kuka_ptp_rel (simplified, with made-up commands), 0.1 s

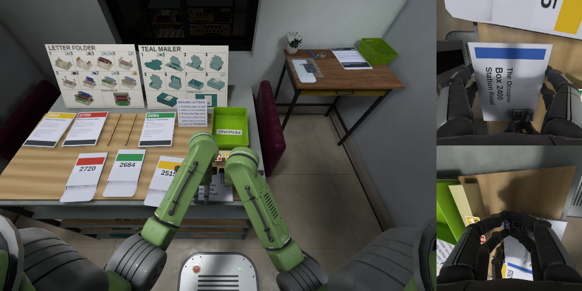R joints -28 -34 56 96 35 -122 -111, 425 -49 56, 35 5 -94, -94 3 -35, 0, tips 19 -7 146, 18 6 146, -18 7 146, -18 -6 147. L joints -26 -34 77 64 52 -143 -100, 393 63 35, -1 8 -100, 100 -1 -1, 115, tips 18 66 148, 18 -65 148, -18 -65 148, -18 66 148. Torso joints 728. Base. Head 0 55. Camera 103 0 714, 57 0 -82, 0 -100 0

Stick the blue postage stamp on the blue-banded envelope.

R: PTP_REL {A1 1.49, A2 1.58, A3 2.91, A4 -5.30, A5 5.65, A6 -4.89, A7 2.44}
R: GRIP(0.1)
L: GRIP(99.8)
